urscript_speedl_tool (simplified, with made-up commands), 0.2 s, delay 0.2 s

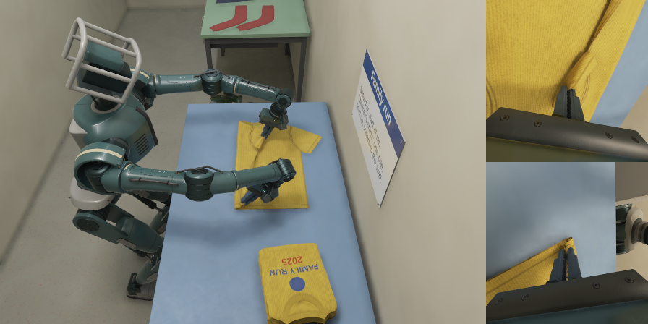R -22 1095 855, -64 77 1, -77 -64 1, 5. L 60 1093 1201, -38 93 0, -93 -38 1, 3. Base. Camera 1906, -2 72 69, 100 3 0

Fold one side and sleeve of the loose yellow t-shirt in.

right: speedl(in_tool([-0.002, 0.017, 0.000, 0.00, 0.00, 0.00]), a=5)
right: rq_move(240)
left: speedl(in_tool([0.004, 0.060, -0.025, 0.00, 0.00, 0.00]), a=5)
left: rq_move(255)
set_base([0.000, 0.000, 0.00])
